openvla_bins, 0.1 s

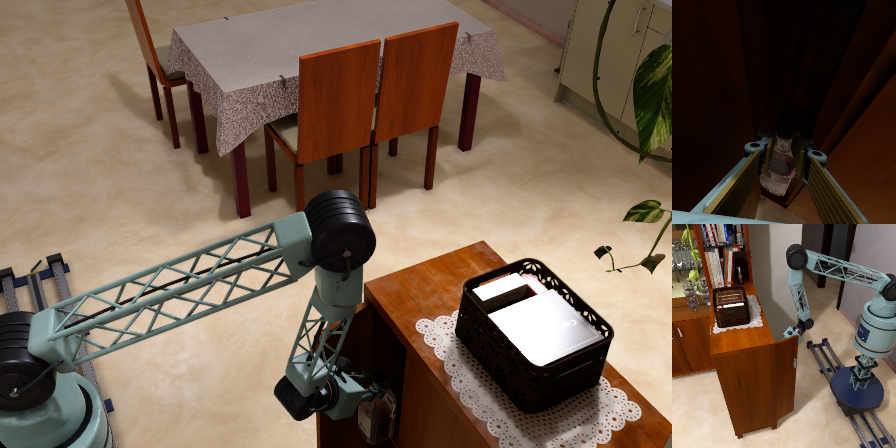R 106 426 1887, 56 12 82, 70 45 -55, 29. Camera 2344, 0 -77 -63

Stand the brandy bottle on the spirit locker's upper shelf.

137 123 136 128 128 128 0
